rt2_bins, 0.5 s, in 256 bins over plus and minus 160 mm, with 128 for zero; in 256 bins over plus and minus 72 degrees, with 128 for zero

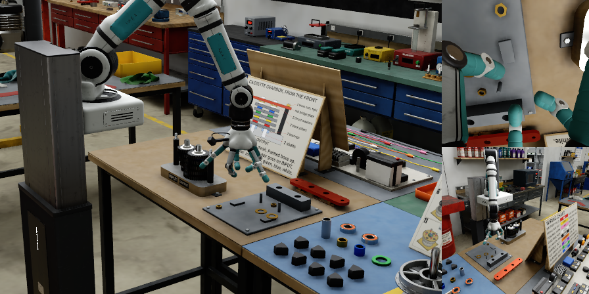R 406 -276 98, 0 1 -100, 90 43 0, 47, tips 0 -32 135, 113 -37 129, 18 25 133, -18 25 132, -111 -36 131. Base. Camera -803 -1834 817, 56 77 -31, 81 -59 2

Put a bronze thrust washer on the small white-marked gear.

0 131 96 113 128 127 132 180 128 130 125 128 127 128 128 128 128 127 129 128 128 128 128 128 128 128
